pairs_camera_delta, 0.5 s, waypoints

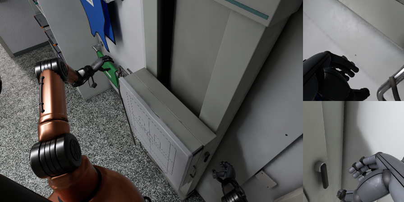R 308 309 914, -37 5 93, 81 -47 35, 35, tips 13 15 104, 18 63 105, 3 63 105, -10 64 102. L -238 -207 1143, 60 -6 79, -42 82 38, 34, tips 12 -16 104, 18 -63 105, 3 -63 105, -10 -64 102. Camera 2081, -2 -62 -78

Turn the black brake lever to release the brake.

R: position x=-6 y=+1 z=+61 rotation rx=+4.0 ry=-2.9 rz=+0.9 grip=+1 thumb thumb_x=+0 thumb_y=+0 thumb_z=+0 index index_x=+0 index_y=+0 index_z=+0 middle middle_x=+0 middle_y=+0 middle_z=+0 ring ring_x=+0 ring_y=+0 ring_z=+0 | L: position x=+25 y=-4 z=+51 rotation rx=+2.9 ry=+1.9 rz=-2.4 grip=+1 thumb thumb_x=+0 thumb_y=+0 thumb_z=+0 index index_x=+0 index_y=+0 index_z=+0 middle middle_x=+0 middle_y=+0 middle_z=+1 ring ring_x=+0 ring_y=+0 ring_z=+0
